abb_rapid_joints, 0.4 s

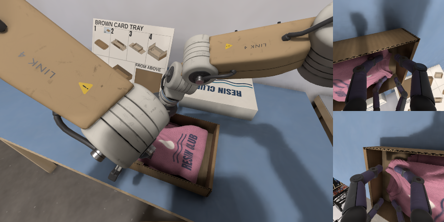R joints 114 -3 -116 81 -40 12 -67, 469 56 842, 21 40 -89, -31 -84 -45, 26, tips 0 -21 146, 0 21 147. L joints 128 -12 -113 121 -72 3 103, 351 99 840, 40 18 -90, 33 88 33, 26, tips 0 21 146, 0 -21 147. Torso joints 374. Base. Head 0 45. Camera 117 0 1245, 70 0 -71, 0 -100 0
T_ROB_R: MoveAbsJ [113.9,-3.0,-116.3,80.9,-40.4,11.8,-66.9], vmax, fine, tool0;
T_ROB_R: g_MoveTo 26.0;
T_ROB_R: Set_thumb [0.0,-21.4,146.1];
T_ROB_R: Set_index [0.0,21.2,146.8];
T_ROB_L: MoveAbsJ [128.1,-11.5,-112.7,120.7,-71.9,3.1,103.4], vmax, fine, tool0;
T_ROB_L: g_MoveTo 25.6;
T_ROB_L: Set_thumb [0.0,21.5,146.0];
T_ROB_L: Set_index [0.0,-20.7,146.8];
Set_torso [374.5];
Set_base [0.0,0.0,0.0];
Set_head [0.1,45.0];

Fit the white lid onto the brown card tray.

T_ROB_R: MoveAbsJ [119.4,-2.7,-114.5,80.5,-45.3,18.5,-65.2], vmax, fine, tool0;
T_ROB_R: g_MoveTo 27.9;
T_ROB_R: Set_thumb [0.0,-21.9,146.6];
T_ROB_R: Set_index [0.0,22.2,146.8];
T_ROB_L: MoveAbsJ [136.3,-3.8,-108.8,121.4,-69.6,12.2,102.1], vmax, fine, tool0;
T_ROB_L: g_MoveTo 30.4;
T_ROB_L: Set_thumb [0.0,23.1,146.0];
T_ROB_L: Set_index [0.0,-23.5,146.8];
Set_torso [375.6];
